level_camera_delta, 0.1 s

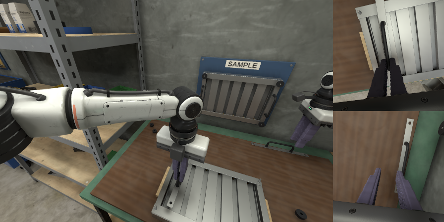R 545 394 409, 0 100 0, 34 0 94, 34. L 41 394 255, 0 100 0, 91 0 -41, 7. Base. Camera 506, 0 52 86, 100 0 0

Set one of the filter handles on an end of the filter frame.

R501500499500500500500 L500500500500500500493 B500500530
